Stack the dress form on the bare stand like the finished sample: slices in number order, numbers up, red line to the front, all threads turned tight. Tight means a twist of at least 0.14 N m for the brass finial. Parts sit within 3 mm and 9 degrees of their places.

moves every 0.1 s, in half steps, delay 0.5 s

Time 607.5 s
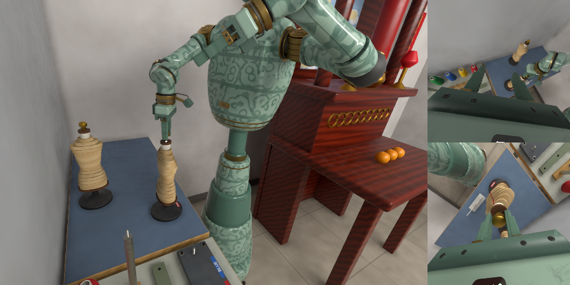C525 R462586433501600500473500404027e442534503 L492512373424564504505500600058e594509393

R497500505500606502500
R497500505500604502500
R497500505500606500500
R497500505500604500500
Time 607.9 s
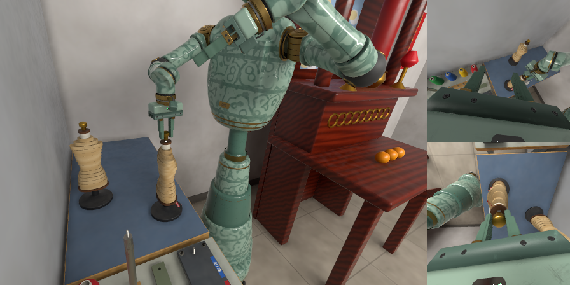C525 R462586432500600500414500450027e441533503 L492512373424564504505500600058e594509393

R499500506500606500500e498496500
R499500506500604500500
R499500506500604500500
R499500504500604500500
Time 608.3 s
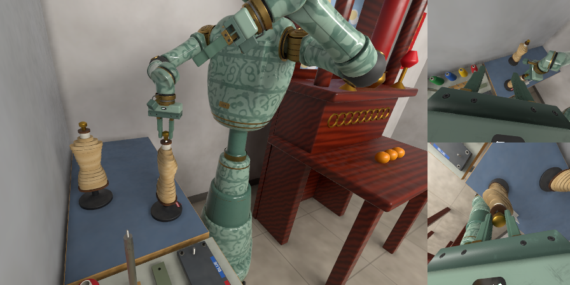C525 R461586432500600499403500525027e440531502 L492512373424564504505500600058e594509393

R501500504500604500500
R501500506500598500500
R501500506500562500500
hold
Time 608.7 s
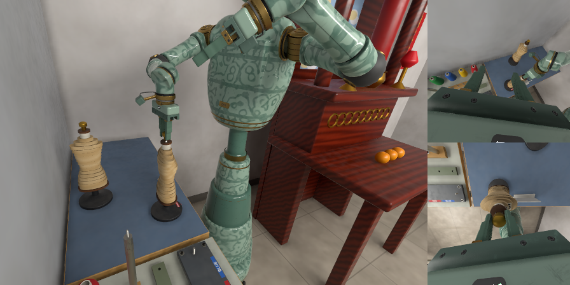C525 R461586432499600500448500586027e439529502 L492512373424564504505500600058e594509393

R501500504500504500500
hold
R501500504500500500511
hold
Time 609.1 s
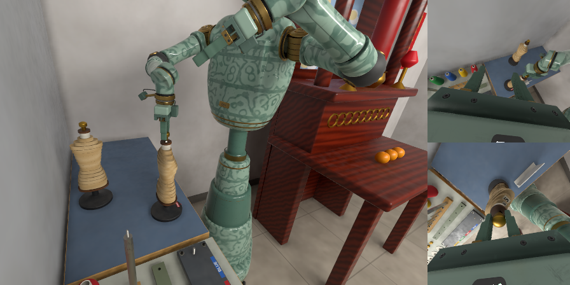C525 R461586433500600500517500598027e438527502 L492512373424565504505500600058e594509393

hold
hold
R500500500500492500500
R500500500500456500500
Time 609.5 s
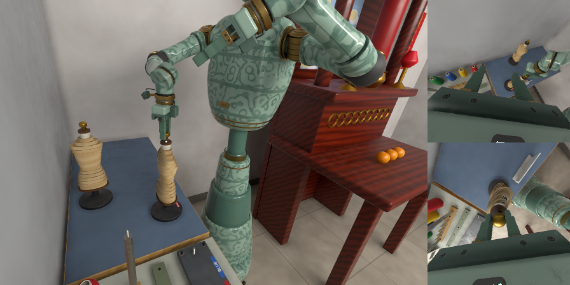C525 R461586433500600500522500598032e438527502 L492512373424564504505500600058e594509393

R502498500500418500500
R502498501500400498500
R502498501500396498500
R500500500500396500500e507516503
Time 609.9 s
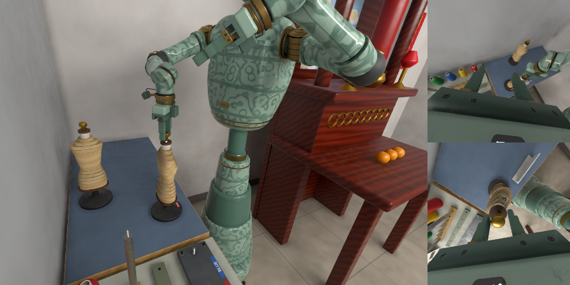C525 R461586433500600500520500598038e438527502 L492512373424565504505500600058e594509393

R502500500500396500500
R502500501500396500500
R500498502500396500500
R500500502500396500500
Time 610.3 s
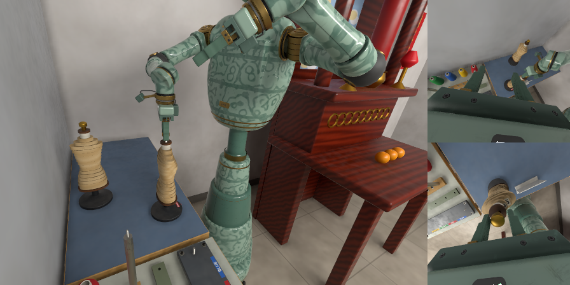C525 R461586433500600500453500588038e439529502 L492512373424564504505500600058e594509393

R500500502500396500500
R500498500500396500500
R500498500500398500500
R502500501500396500500
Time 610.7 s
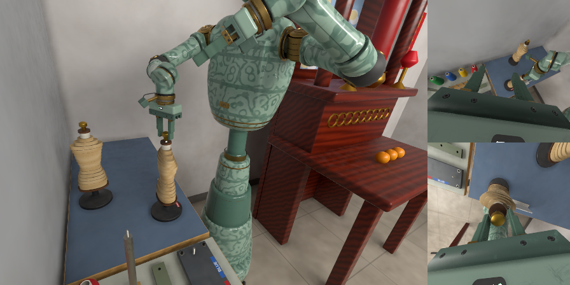C525 R461586433500600500404500529038e440531503 L492512373424564504505500600058e594509393

R500500502500396500500e508512500
R500500502500396500500
R500500500500398500500
R500498500500396500500
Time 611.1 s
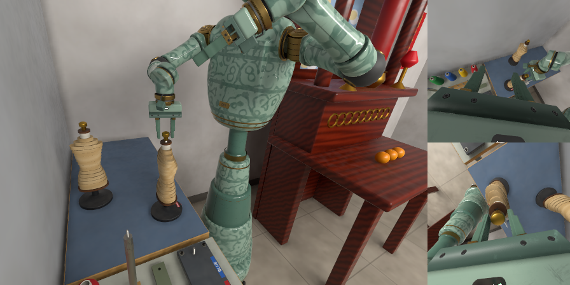C525 R461586433501600500411500454038e441533503 L492512373424565504505500600058e594509393

R500500502500396500500
R500500502498396500500
R500500500498396500500
R500498500500398500500
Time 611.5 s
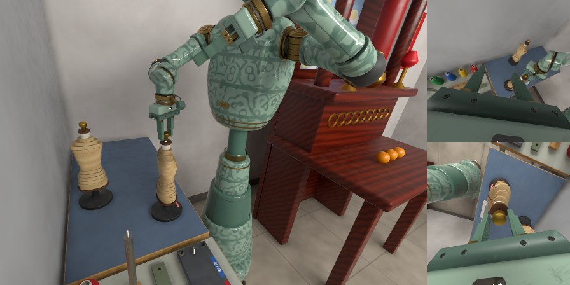C525 R461586433501600500470500405038e442535503 L492512373424564504505500600058e594509393

R500498502500398500500
R500500502500396500500e508512500
R500500500500396500500
R500500500500396500500
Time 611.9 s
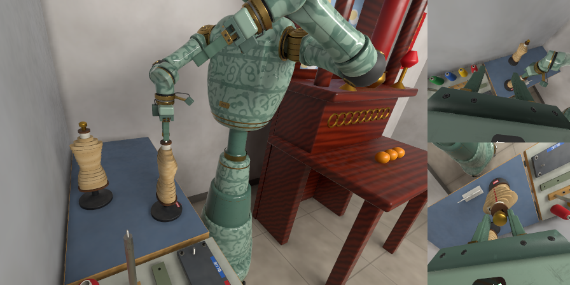C525 R461586433500600500546500411038e443536503 L492512373424565504505500600058e594509393

R500498502500404500500
R500498502500440500500
R500500500500478500500
R500500500
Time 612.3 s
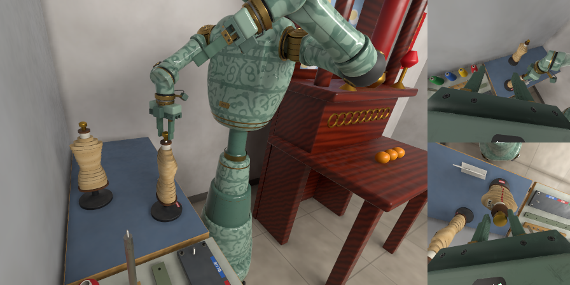C525 R461586433500600500595500469038e444538503 L492512373424565504505500600058e594509393

hold
R500498502500502500486
hold
R500500502500500500500
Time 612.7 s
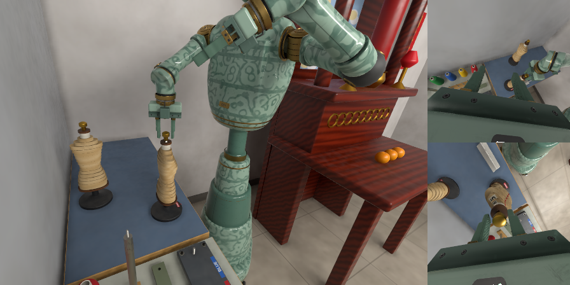C525 R461586433500600500599500515038e445538503 L492512373424565504505500600058e594509393

R498500500
R498500500500508500500
R498500500500544500496
R498500500500582500500
R498500500500600500500
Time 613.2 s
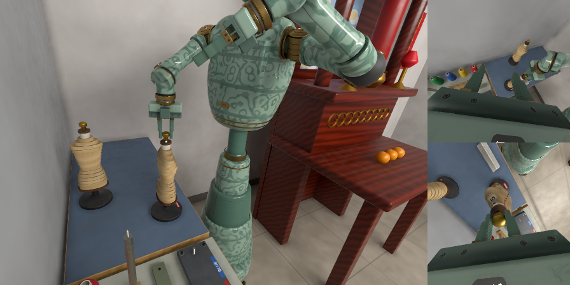C525 R461586433500600500599500515027e445538503 L492512373424564504505500600058e594509393

R498500500500604502500
R496500501500606502500e500500500
R496500501500606502500
R496500501500604502500
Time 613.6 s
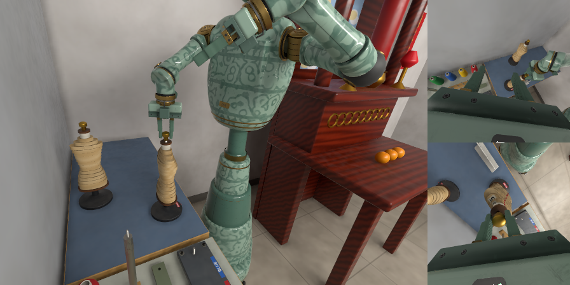C525 R462586433500600500600500493027e444537503 L492512373424564504505500600058e594509393

R494500501500606502500
R495500503500608502500
R495500503500606502500
R497500503500604502500
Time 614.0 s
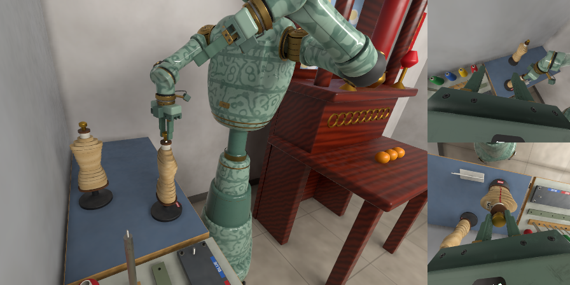C525 R462586433501600500566500425027e444537503 L492512373424564504505500600058e594509393

R497500503500606500500
R497500503500606500500
R497500505500606502500e498498500
R497500505500604502500
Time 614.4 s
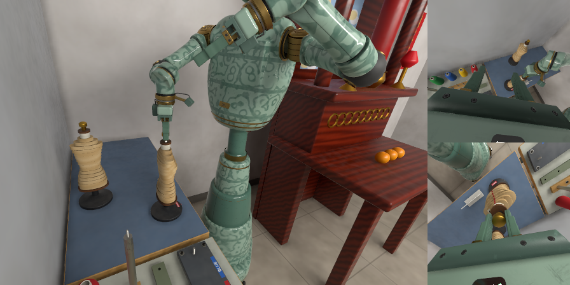C525 R462586433501600500494500400027e442535503 L492512373424564504505500600058e594509393

R497502505500604500500
R497502505500606500500
R499502504500606502500
R499502504500606502500
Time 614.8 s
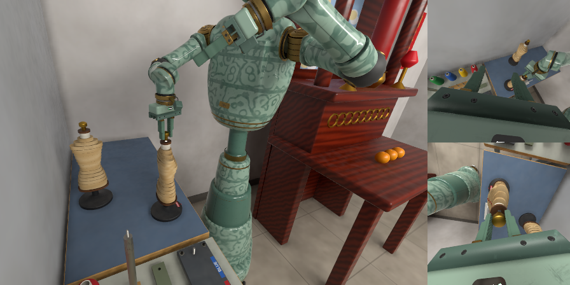C525 R462586433501600499425500434027e441534503 L492512373424564504505500600058e594509393

R499502504500604500500
R499500506500606500500
R499500506500606500500
R499500504500604500500e498496500
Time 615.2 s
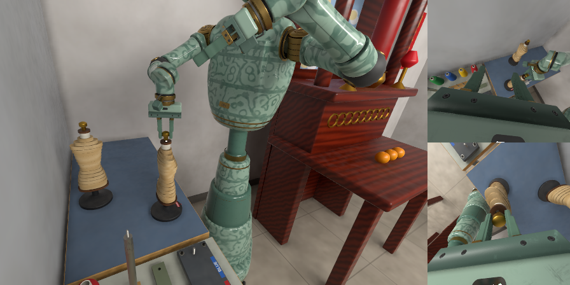C525 R461586433500600499400500506027e440532503 L492512373424564504505500600058e594509393

R501500504500604500500
R501500504500604500500
R501500504500598500500
R501500504500562500500
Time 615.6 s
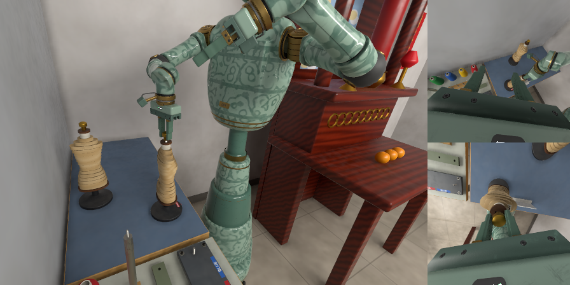C525 R461586433499600499434500575027e439529502 L492512373424564504505500600058e594509393

hold
R501500504
hold
R501500504500500500511
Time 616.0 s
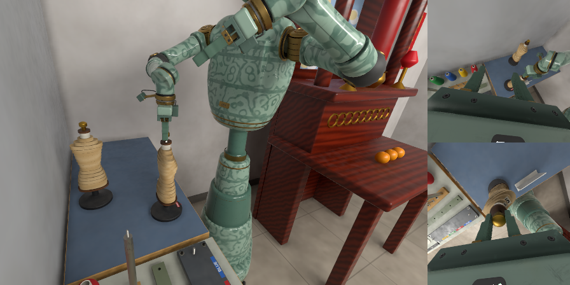C525 R461586433499600500505500600027e439528502 L492512373424564504505500600058e594509393

hold
hold
hold
R500500500500494500500
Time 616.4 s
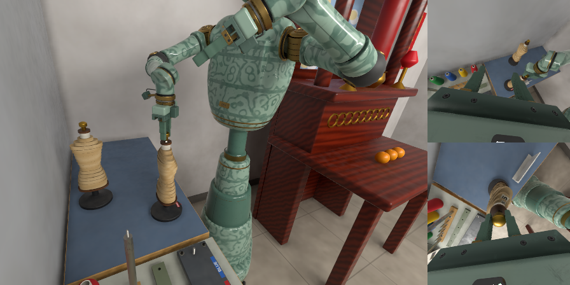C525 R461586433500600500523500597027e439527502 L492512373424565504505500600058e594509393

R500500502500456500500
R500500502500416500500
R502498501500400498500
R502498500500398498500
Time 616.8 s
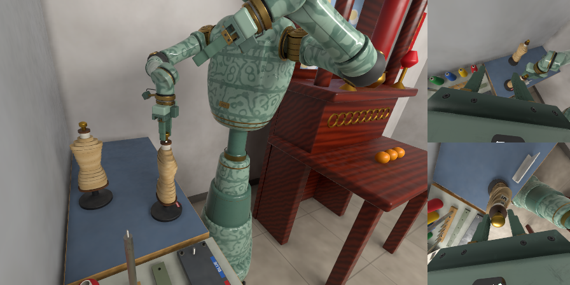C525 R461586433500600500523500597038e439528502 L492512373424565504505500600058e594509393

R500500500500396500500
R500500500500394500500e509516502
R500500502500394500500
R500500502500396500500
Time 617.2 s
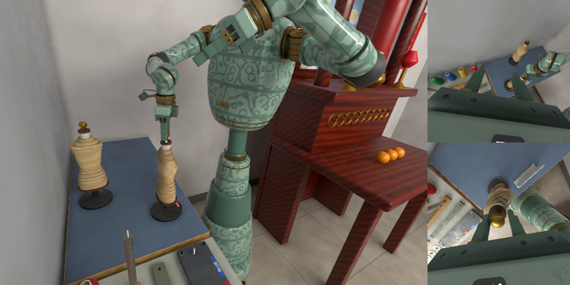C525 R461586433500600500481500598038e439529502 L492512373424565504505500600058e594509393

R500500502500396500500
R500498500500396500500
R500498500500394500500
R500500500500394500500
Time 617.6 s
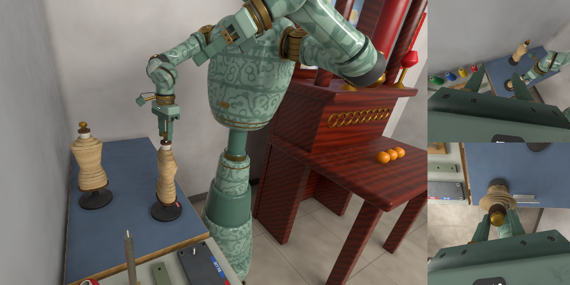C525 R461586433500600500417500556038e440532503 L492512373424565504505500600058e594509393

R500500502500396500500
R500500502500396500500
R500498502500396500500
R500498500500396500500e508512500
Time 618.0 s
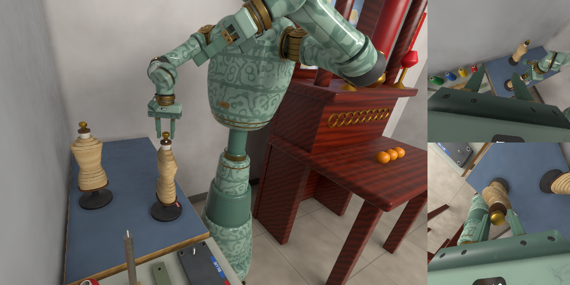C525 R461586433500600500402500481038e441533503 L492512373424565504505500600058e594509393

R500500500500398500500
R500500502500396500500
R500498502500394500500
R502500500500394500500
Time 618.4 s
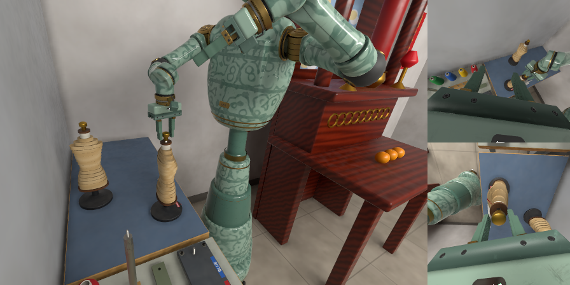C525 R461586433501600500444500417038e442534503 L492512373424565504505500600058e594509393

R502500500500396500500
R500500502500396500500
R500498502500396498500
R500498500500396498500
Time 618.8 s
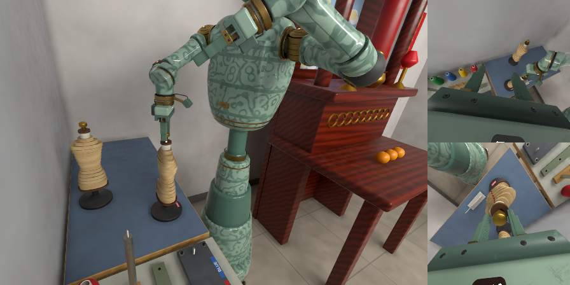C525 R461586433500600500518500402038e443536503 L492512373424565504505500600058e594509393

R500500500500394500500
R500500502500404500500
R500500502500440500500
R498500500500478500500
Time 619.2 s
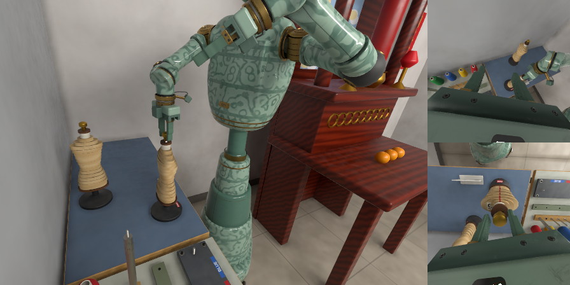C525 R461586433500600501582500443038e444537503 L492512373424564504505500600058e594509393

hold
R500498502
hold
hold
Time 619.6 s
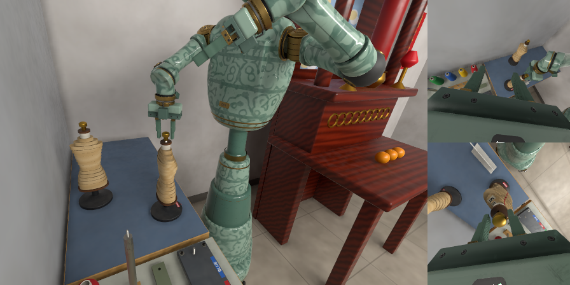C525 R461586433500600501599500512038e444538503 L492512373424565504505500600058e594509393

R500500500500500500486
hold
hold
hold
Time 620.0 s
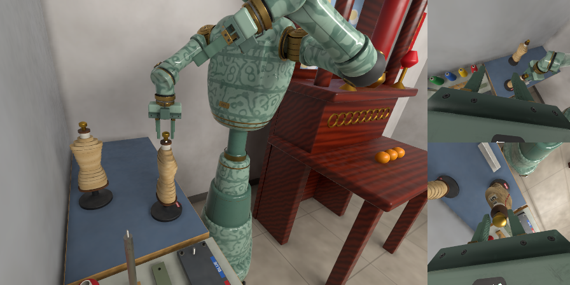C525 R461586433500600501599500516038e444538503 L492512373424565504505500600058e594509393

R498498500498508500500
R498498500498544500496e500504502
R498498500500582500500
R498498500500600500500
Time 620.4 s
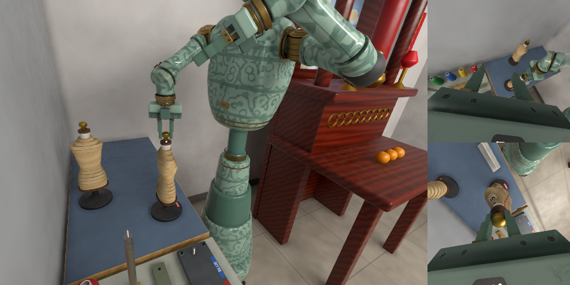C525 R461586433500600501599500517027e444538503 L492512373424564504505500600058e594509393

R498498500500606500500
R496498501500606502500
R496498501500606502500
R496498501500608502500
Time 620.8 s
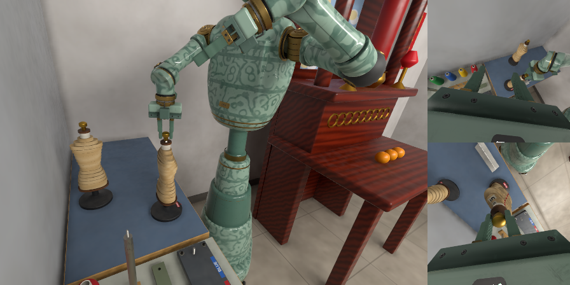C525 R462586433500600500600500494027e444538503 L492512373424564504505500600058e594509393

R496500501500606502500e498498500
R497500503500606502500
R497500503500604502500
R495500503500606502500
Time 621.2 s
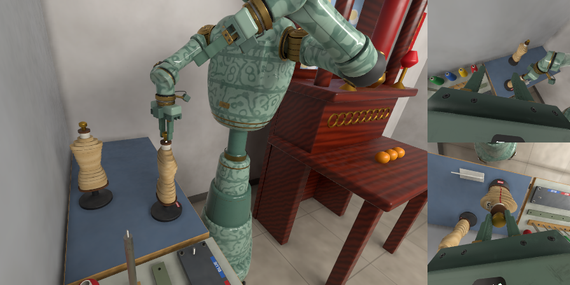C525 R462586433501600500567500426027e443536503 L492512373424564504505500600058e594509393

R497500503500606500500
R497500505500606500500
R497500505500606500500e498498500
R497500505500606502500
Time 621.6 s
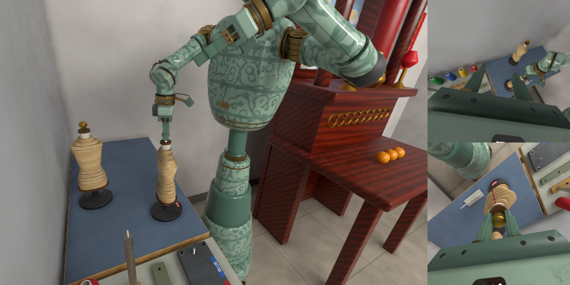C525 R462586433500600500495500400027e443535503 L492512373424564504505500600058e594509393

R497500505500606502500
R497500505500606500500
R499500504500608500500
R499500504500606500500
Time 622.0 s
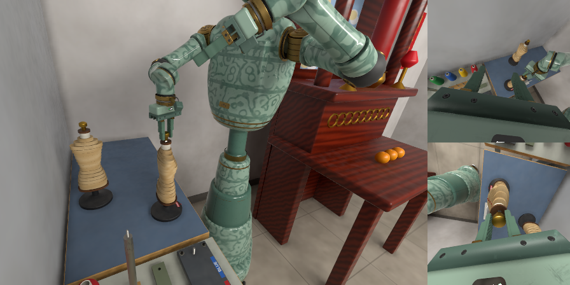C525 R462586433501600499426500433027e441534503 L492512373424564504505500600058e594509393

R499500504500606500500
R501500504502606500500
R501500506502604500500e500496498
R501500506500606500500
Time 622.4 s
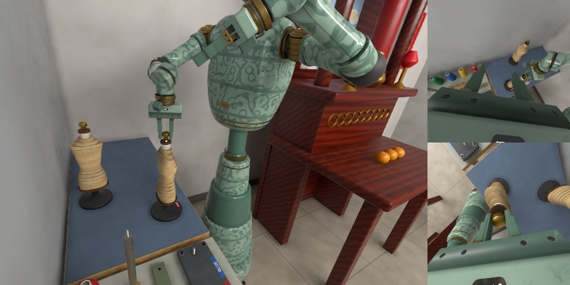C525 R461586433500600499400500505027e440532503 L492512373424564504505500600058e594509393

R501500504500604502500
R501500504500604500500
R501500506500598500500
R501500506500564500500
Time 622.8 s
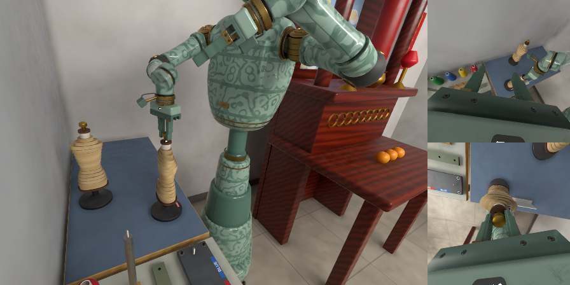C525 R461586433500600500433500574027e440530502 L492512373424564504505500600058e594509393

hold
hold
hold
R503500503500500500511
